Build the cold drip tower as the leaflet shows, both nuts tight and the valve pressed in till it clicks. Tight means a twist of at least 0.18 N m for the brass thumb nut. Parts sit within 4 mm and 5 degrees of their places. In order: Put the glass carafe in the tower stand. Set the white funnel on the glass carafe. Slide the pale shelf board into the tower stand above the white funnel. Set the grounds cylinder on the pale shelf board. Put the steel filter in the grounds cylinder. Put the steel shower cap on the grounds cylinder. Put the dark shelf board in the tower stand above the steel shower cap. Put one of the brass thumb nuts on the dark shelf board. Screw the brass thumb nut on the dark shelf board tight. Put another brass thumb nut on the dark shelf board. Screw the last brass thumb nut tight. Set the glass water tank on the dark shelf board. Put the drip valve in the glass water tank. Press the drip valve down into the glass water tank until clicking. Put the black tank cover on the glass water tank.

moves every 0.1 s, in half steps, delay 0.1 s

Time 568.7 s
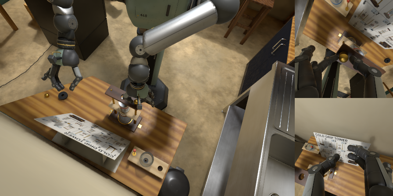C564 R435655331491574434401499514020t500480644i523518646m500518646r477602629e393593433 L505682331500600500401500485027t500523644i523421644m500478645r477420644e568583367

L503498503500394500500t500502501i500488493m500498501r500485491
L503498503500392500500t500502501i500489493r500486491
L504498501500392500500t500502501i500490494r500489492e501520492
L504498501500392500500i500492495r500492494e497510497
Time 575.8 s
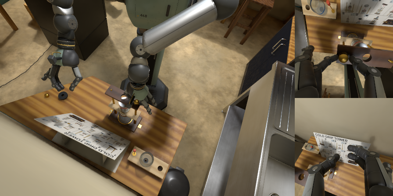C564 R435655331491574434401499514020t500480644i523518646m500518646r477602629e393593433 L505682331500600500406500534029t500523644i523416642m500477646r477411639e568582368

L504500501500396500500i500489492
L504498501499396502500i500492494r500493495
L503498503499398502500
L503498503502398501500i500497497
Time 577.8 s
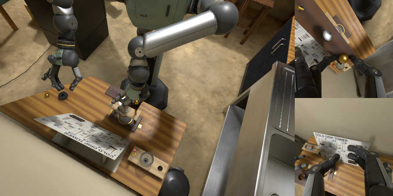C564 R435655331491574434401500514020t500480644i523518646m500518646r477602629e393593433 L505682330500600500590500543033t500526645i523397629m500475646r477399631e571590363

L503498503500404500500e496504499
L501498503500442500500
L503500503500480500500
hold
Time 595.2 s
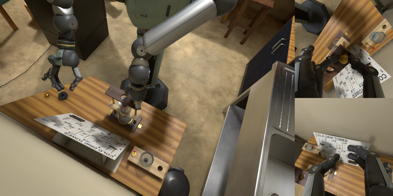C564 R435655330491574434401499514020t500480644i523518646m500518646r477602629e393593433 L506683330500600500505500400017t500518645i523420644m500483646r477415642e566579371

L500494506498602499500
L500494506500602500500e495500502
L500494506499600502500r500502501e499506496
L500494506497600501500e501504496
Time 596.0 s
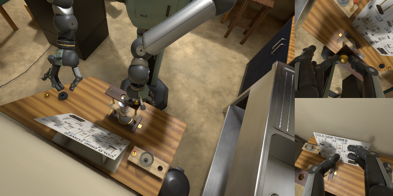C564 R435655330491574434401499514020t500480644i523518646m500518646r477602629e393593433 L505683330500600500401500488018t500518645i523423645m500483646r477418644e565579371

L502494505499504502500
hold
hold
L502494505500544500500e499506496
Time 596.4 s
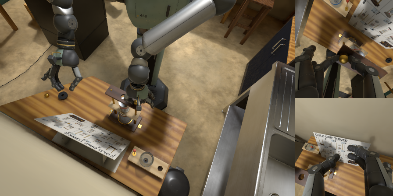C564 R435655330491574434401499514020t500480644i523518646m500518646r477602629e393593433 L505683330500600500400500498018t500518645i523423645m500483646r477418644e565578371

L502494505500582500500e499504497
L502494505499562502500
hold
hold
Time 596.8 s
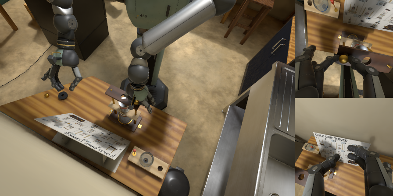C564 R435655330491574434401500514020t500480644i523518646m500518646r477602629e393593433 L505683330500600500407500536018t500518645i523423645m500482646r477418644e565578371

L502494505500502500500
hold
hold
L502494505499532502500e501506496
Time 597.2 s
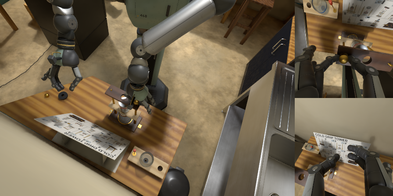C564 R435655330491574434401499514020t500480644i523518646m500518646r477602629e393593433 L505683330500600500407501538018t500518645i523423645m500482646r477418644e565578371

L502494505500558500500
L504496508500542500500e496504499
L507494511500514500500
L509494511502504501500
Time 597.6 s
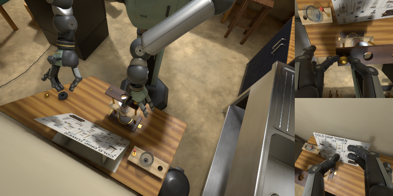C564 R435655330491574434401500514020t500480644i523518646m500518646r477602629e393593433 L504683329500600499420501561016t500517644i523423645m500484646r477418644e565578371

R504496506500500500500 Lt500469482m500545469r500501500
hold
Lt500476487m500536479
Lt500491497m500514495r500499500
R505496504 Lt500501500m500501500
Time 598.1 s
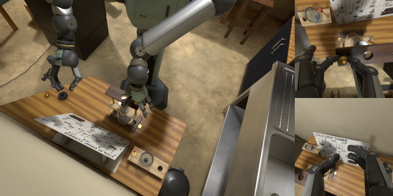C564 R435655330491574434401500514020t500480644i523518646m500518646r477602629e393593433 L504683329500600499422500562016t500517644i523423645m500483646r477419644e565579371

L507496511500502500500m500500499
R505496504 L507496509500504500500m500500499
Lt500500499m500501499
Lt500502499m500500499
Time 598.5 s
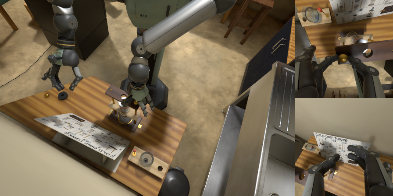C564 R435655331491574434401500513020t500480644i523518646m500518646r477602629e393593433 L505683331500600499423500564023t500520645i523423645m500479647r477418644e566578371

L502500501502500501500t500507500i500492496m500496500r500493496
Lt500509500i500486492m500494500r500489493
L503500503500500500500t500507500i500486492r500488493
Lt500503500i500487491m500497500r500489492
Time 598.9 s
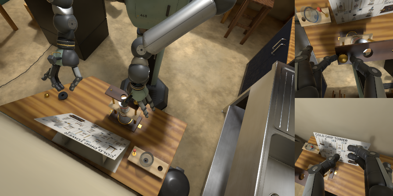C564 R435655331491574434401500514020t500480644i523518646m500518646r477602629e393593433 L505683330500600500423500564033t500526645i523414640m500475647r477411640e566578371

Lt500498500i500486490m500502500r500488490
L502496501t500494500m500507500
L502496501500502500500t500491500m500510500r500494495
L504498501500504500500t500489500m500511500
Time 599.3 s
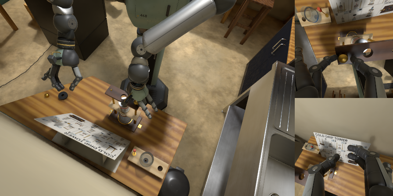C564 R435655331491574434401500514020t500480644i523518646m500518646r477602629e393593433 L505683330500600500423500564030t500525645i523399630m500477647r477399630e565578371

L504498501t500493498i500501501m500511496r500501501
L501498503500502500500t500484493i500506505m500528486r500506505
L501498503500506500500t500473485m500542472
L501498503500528500500t500471483i500506505m500544469r500506505e497504497
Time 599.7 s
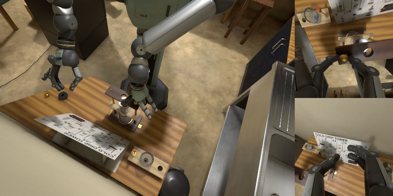C564 R435655331491574434401500514020t500480644i523518646m500518646r477602629e393593433 L505683330500600500425500566019t500519644i523401632m500482646r477400632e565578371

L503496503498544499500t500469482i500506505m500546468r500506505
L503494503498532499500t500469483i500507505m500546469r500506505e498502499
L503494503499514502500i500507505r500507505
Lr500507504
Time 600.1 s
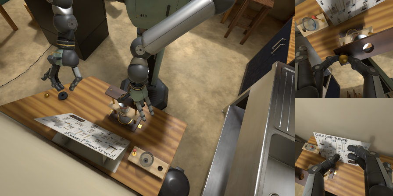C564 R435655331491574434401500514020t500480644i523518646m500518646r477602629e393593433 L505683330501600499442501581017t500518643i523408638m500483645r477407637e565578371

Li500506503r500504503
L501494503500500500500r500505503
Li500504502r500505503
L501494503500514500500i500506503r500502501
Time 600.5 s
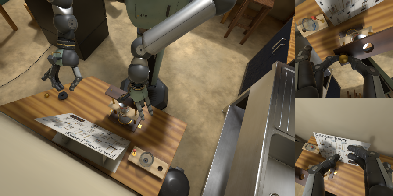C564 R435655331491574434401500514020t500480644i523518646m500518646r477602629e393593433 L505683330500600500442501581017t500518643i523415642m500483645r477413641e565579371

L503494503500538500500i500506503r500502501
L503494503500542500500
L503494503500524500500
hold
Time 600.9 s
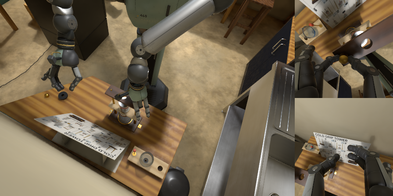C564 R435655330491574434401500514020t500480644i523518646m500518646r477602629e393593433 L505683330501600499460501592017t500518643i523421644m500483645r477416643e564577372

L503494503501502503500i500502501r500502501
hold
hold
hold
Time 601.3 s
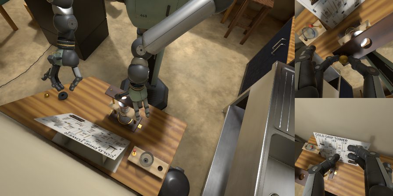C564 R435655330491574434401500514020t500480644i523518646m500518646r477602629e393593433 L505683330500600500461500592017t500518643i523422645m500483645r477417643e564577372

L503494503500526500500
L503494503500548500500
L505492504500536500500
hold
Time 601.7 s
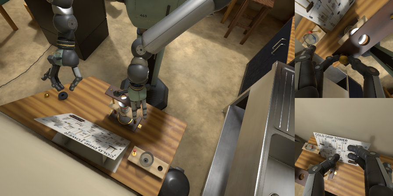C564 R435655331491574434401500514020t500480644i523518646m500518646r477602629e393593433 L505683330500600499480501598018t500518644i523422645m500483645r477418644e563576373

hold
hold
Lt500476488m500537480r500501500
L503492503502504501500t500491497m500514495
Lt500501500m500500501r500499500
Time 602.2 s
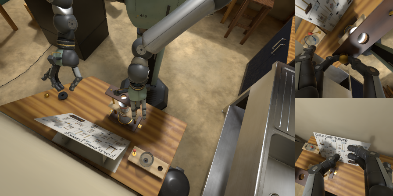C564 R435655330491574434401500514020t500480644i523518646m500518646r477602629e393593433 L505683330500600499482501598018t500518644i523422645m500483645r477418644e563576374

Lm500500499r500499500
L503496503499500502500t500500499m500500499
Lt500500499m500501499
Lt500502499m500499499
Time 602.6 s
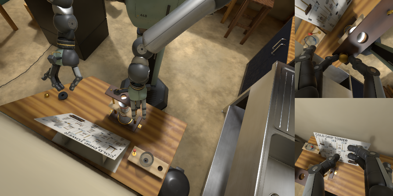C564 R435655331491574434401500514020t500480644i523518646m500518646r477602629e393593433 L505683330500600500483500599023t500521644i523422645m500480646r477417644e564575374

Lt500506500i500492496m500495499r500493496
Lt500508501i500486492m500494500r500489493
Lt500505501i500481488r500489493
Rt500500501i500500501m500501501 Li500485490m500498501r500491493
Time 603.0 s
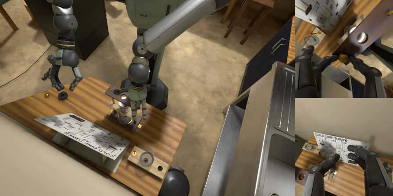C564 R435655331491574434401500514020t500480644i523518646m500518646r477602629e393593433 L505683330499600500483500599031t500525644i523416642m500476646r477412641e564575374

Rt500492503i500512504m500509503 Li500489492r500492493
Rt500474506i500541504m500526505 Li500493494r500492494
Rt500456503i500567492m500539503 Lr500493494
Rt500452498i500569480m500545498 Li500497498
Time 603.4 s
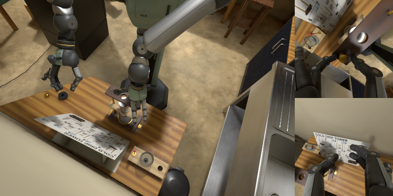C564 R435655331491574434401500514036t500473647i523531651m500527649r477602629e393593433 L505683330500600500483500599036t500527644i523400632m500474647r477402633e564575374

Rt500464495i500546480m500534495
Rt500481495i500522486
Rt500491497i500509493
Rt500495498i500505496 L502498501
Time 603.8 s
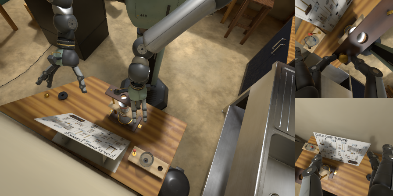C564 R435655331491574434401500514124t500429647i523598633m500571648r477602629e393593433 L505683330500600500483500599035t500527644i523397629m500474647r477398629e564576374

R501498503t500499499m500499500 L502496501
R496506505501502498500t500503499m500495500 L503488503
R490514511502506494500t500507500m500492500 L503478503500498500500
R480526516505510491500t500509500m500490500 L506470502497494503500
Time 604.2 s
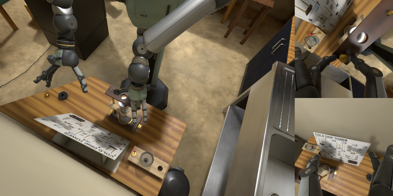C564 R434656331491575434401500514126t500427645i523603629m500571647r477602629e393593433 L505682330500600500483500599035t500527644i523398629m500474647r477398629e564575374

R469538521508512488500t500511500m500490500e482542511 L513466498492490506500
R459554528512516485500t500509499m500489499 L530472491489486509500
R448564533512522483500t500507499m500489499 L546482484487480513500
R443570535513524481500t500506500m500489500 L559500476486478516500
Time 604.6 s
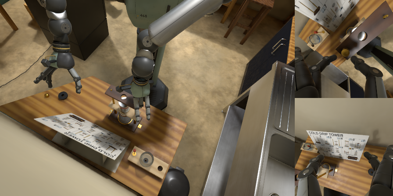C564 R427665335492579440403508524102t500439646i523603629m500558647r477602629e389601436 L508676329496600494476505597035t500527644i523398629m500474647r477398629e570571376

R441576537515526480500t500506500m500490500 L565518470483476518500
R438578538515528482500t500507500m500489501 L557538465483474519500e583534469
R436576537514528484500t500508500m500489500e488546523 L545554461485474520500e581562454
R436576537517528482500t500509500m500488500 L537568460486474521500e573578453
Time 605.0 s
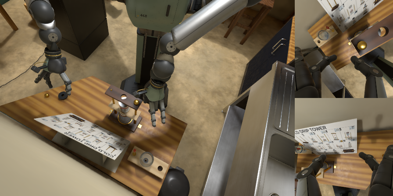C564 R414681343493586450412518543083t500445645i523603629m500546647r477602629e385612444 L520679322485597481458511590035t500527644i523398629m500474647r477398629e589573372

R439578536516528484500t500509500m500488500 L528572461486476523500e557576463
R438578538515530486500t500509500m500489500 L524578462485476525500e557588465
R438574538515530486500t500509500m500495500 L521578465485476525500e560602466
R441574537515530486500t500509500m500496500e498522499 L517578468488478523500e554608472
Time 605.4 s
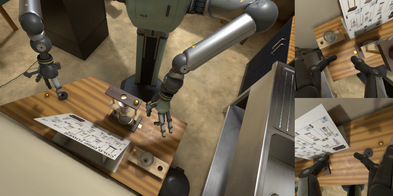C564 R400699351494592462426522564061t500454645i523603629m500532647r477602629e383620448 L525695313474591467440511579035t500527644i523398629m500474647r477398629e603590363

R440576539515530488500t500509500e499526496 L515576469488480523500e540594482
R438578538516530491500t500510500 L514570473488482521500e527572490
R439574536516530491500t500501499m500496499 L508556477491484520500e519558494
R438576538516530491500t500504499i500498502m500492498r500498502 L506546483492488516500e513556494
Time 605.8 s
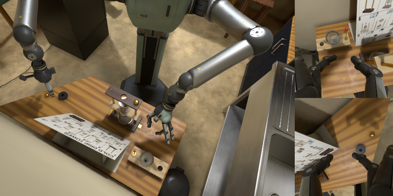C564 R386716360496597474445519581047t500464645i523603629m500529647r477602629e383624448 L528712305465583456427506568035t500527644i523398629m500474647r477398629e613610359

R441574537515530493500i500499500m500501500r500501500 L506536489494492513500e510542497
R441574537516530495500t500505500m500502501e506524460 L505524493497494509500e503530497
R443572535516530495500t500501500i500501499m500502501 L504512495498496506500
R451566532514528496500t500503500i500502499m500494499r500498502 L503504499
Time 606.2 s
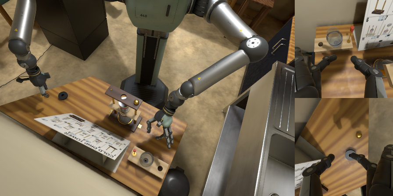C564 R374732367498599486463512592041t500466645i523601631m500525646r477602629e384627442 L528720302461578450422501562035t500527644i523398629m500474647r477398629e615618359

R457554525511524498500m500501500r500499500 L502500501499500502500
R467542522509518499500i500503497
R474530519506514500500 L503498503
R483520513504510499500t500501500r500504496
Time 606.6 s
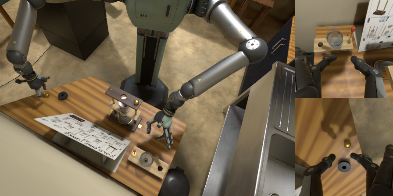C564 R362747374500600497484503599039t500469645i523601630m500526646r477600631e386632434 L528721301460576449421500561035t500527644i523398629m500474647r477398629e616619359

R491510507r500504496
R496504505502502501500r500504496
Rr500504496
Rr500504496
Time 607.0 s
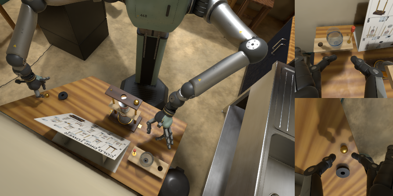C564 R359750376500600500489500599040t500470645i523603629m500528647r477599633e387634431 L528721302460576449421500561035t500527644i523398629m500474647r477398629e616619359

Rr500504496
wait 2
R502504501
R504514501r500504496
R504524501
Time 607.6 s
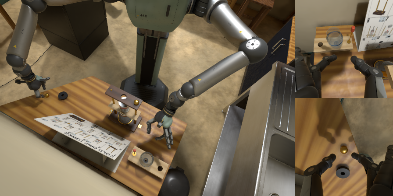C564 R359751376500600500489500599040t500470645i523603629m500528647r477598633e387635430 L528721302460576449421500561035t500527644i523398629m500474647r477398629e616619359

R503530503
R503530503
R503524503r500504496
R501516503
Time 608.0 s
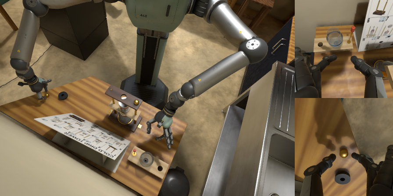C564 R359757376500600500489500599040t500470645i523603629m500528647r477598633e388638428 L528721302460576449421500561035t500527644i523398629m500474647r477398629e616619359

R502506501r500506494
R504502501
hold
Rr500504496
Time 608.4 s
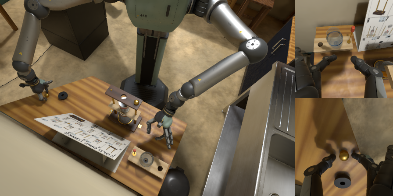C564 R359760376500600500489500599040t500470645i523603629m500528647r477599633e389639427 L528721302460576449421500561035t500527644i523398629m500474647r477398629e616619359

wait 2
Rt500503500m500496500
R501496503500502500500t500507500m500493500
Rt500510500m500490500r500504496
Rt500511500m500495500
R502498501499498502500t500505500m500495500
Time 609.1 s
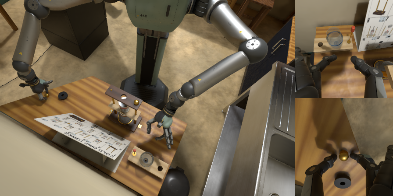C564 R359760376500600500490500599029t500475645i523603629m500522647r477598633e389640427 L528721302460576449421500561035t500527644i523398629m500474647r477398629e616619359

Rm500496500
Rt500502499i500499501m500493498r500504497
Rt500506497i500494505m500487495r500501499
Rt500510496m500483493r500497502
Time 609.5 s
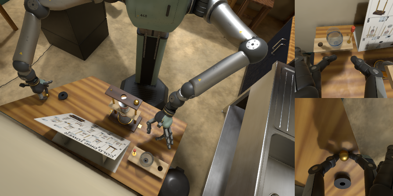C564 R359760376499600500489500599022t500479645i523603629m500519647r477598633e389639427 L528721302460576449421500561035t500527644i523398629m500474647r477398629e616619359

Ri500494505m500485494r500493505
R503494503t500510497i500494505m500485494r500494505
R503486503i500494505r500493505
R504474501i500493505r500493504
